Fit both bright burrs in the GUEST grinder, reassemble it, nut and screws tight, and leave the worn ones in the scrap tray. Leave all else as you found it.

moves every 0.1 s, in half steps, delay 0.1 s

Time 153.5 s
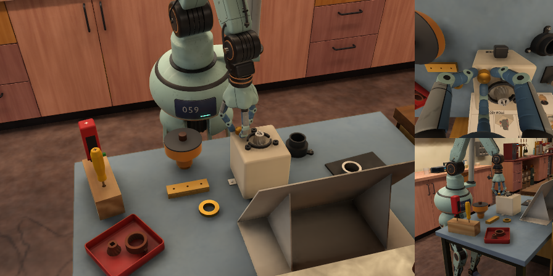C536 R520675503500600500596500471026t500481647i518511647m481511647e496545553

Rt500501500i499499500m504498500
Rt500502499i498499499m501500500
Rt500507497i492495496m506496497
Rt500512494i486492492m512493493
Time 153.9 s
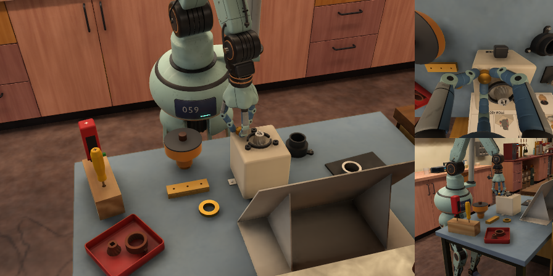C536 R520675503500600500596500471022t500482647i517510647m483510647e496545553

Rt500515493i482489490m516490491
Rt500512494i485491492m513492493
Rt500509496i488492494m511494495
hold
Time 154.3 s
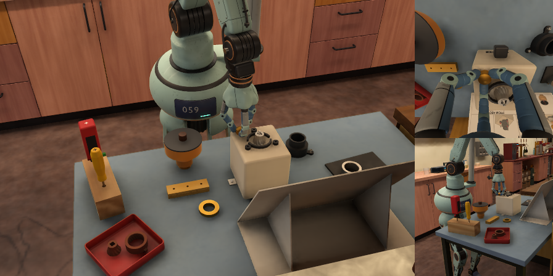C536 R520675503500600500596500471019t500484646i515510646m484509646e496545553

hold
R500486500i489492494
R500472500500498500500
R504464498500484500500
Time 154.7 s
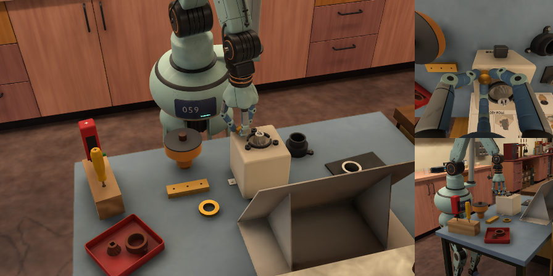C536 R520673503500600500596500472019t500484647i516510646m484509646e495543555

R508462496500472500500
R513466489500468500500t500511495i487491493m513493493
R519472484500466500500t500512494i485490492m514492492
R524478480502464501500t500513494i484489491m516491491
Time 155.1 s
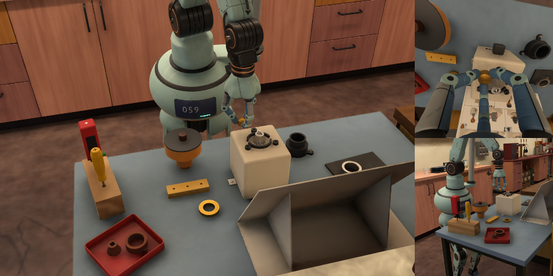C536 R522665502500600500600500491019t500484646i516510646m484509646e494542558

R525482479502466501500
R528488478500466500500m515491492
R529490477498466499500
R529496477500466500500
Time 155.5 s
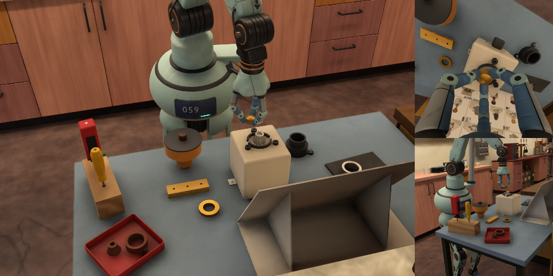C536 R528662497500600500598500518019t500484646i516509646m484509646e496543556

R528506478500468500500
R518516486500476500500
R506522495500486500500
R501516498500494497500
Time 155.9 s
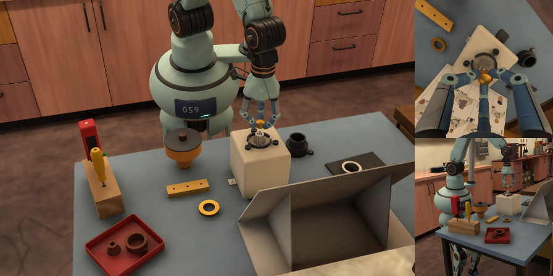C536 R533664494499600500592501538019t500484646i516509646m484509646e499546552

hold
R500500500500500500500
hold
hold
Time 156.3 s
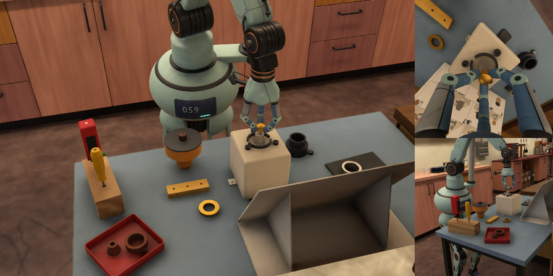C536 R533665493500600500592500540019t500484646i516509646m484509646e500546551

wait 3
R497500500
hold
R497500500
R497502500
